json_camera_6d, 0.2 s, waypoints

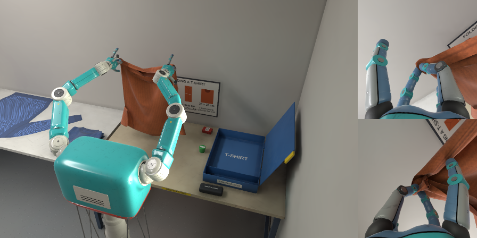R -44 -335 1865, 32 -43 85, -95 -16 27, 0, tips 0 -5 124, 75 0 122, 0 8 123, -75 0 122. L -414 -400 1964, 31 -42 85, 95 18 -26, 0, tips 0 14 120, 76 0 122, 0 4 121, -76 0 122. Base. Camera 1456, -1 -82 -58
{"right": {"position": [-0.044, -0.335, 1.865], "rotation": [-0.018, 0.888, 0.460, -0.949, -0.160, 0.272], "gripper": 0.000, "thumb": [0.000, -0.005, 0.124], "index": [0.075, 0.000, 0.122], "middle": [0.000, 0.008, 0.123], "ring": [-0.075, 0.000, 0.122]}, "left": {"position": [-0.414, -0.400, 1.964], "rotation": [0.040, -0.888, -0.459, 0.948, 0.178, -0.263], "gripper": 0.000, "thumb": [0.000, 0.014, 0.120], "index": [0.076, 0.000, 0.122], "middle": [0.000, 0.004, 0.121], "ring": [-0.076, 0.000, 0.122]}, "base": [0.000, 0.000, 0.000]}

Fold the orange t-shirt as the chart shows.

{"right": {"position": [-0.047, -0.348, 1.834], "rotation": [-0.020, 0.880, 0.475, -0.949, -0.167, 0.269], "gripper": 0.000, "thumb": [0.000, 0.026, 0.098], "index": [0.075, 0.000, 0.122], "middle": [0.000, -0.029, 0.088], "ring": [-0.075, 0.000, 0.122]}, "left": {"position": [-0.416, -0.413, 1.934], "rotation": [0.035, -0.881, -0.472, 0.948, 0.178, -0.263], "gripper": 0.000, "thumb": [0.000, -0.009, 0.105], "index": [0.076, 0.000, 0.122], "middle": [0.000, 0.036, 0.086], "ring": [-0.076, 0.000, 0.122]}, "base": [0.000, 0.000, 0.000]}
